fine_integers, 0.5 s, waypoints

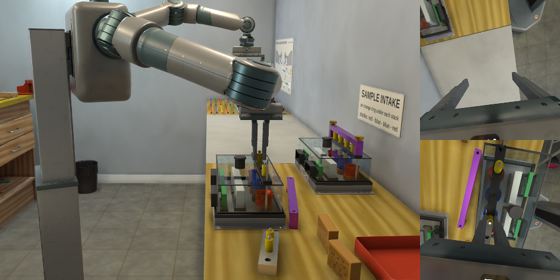R 477 -320 152, 0 0 -100, -92 40 0, 17. L 750 275 327, 0 0 -100, -89 46 0, 128. Base. Camera -164 -1388 483, 39 89 -22, 92 -40 0
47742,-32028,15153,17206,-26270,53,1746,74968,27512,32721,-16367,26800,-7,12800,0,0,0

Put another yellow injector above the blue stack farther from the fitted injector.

47746,-32037,15139,17348,-26290,-38,3246,74913,27573,32730,-16372,26804,-20,12800,-20,24,0
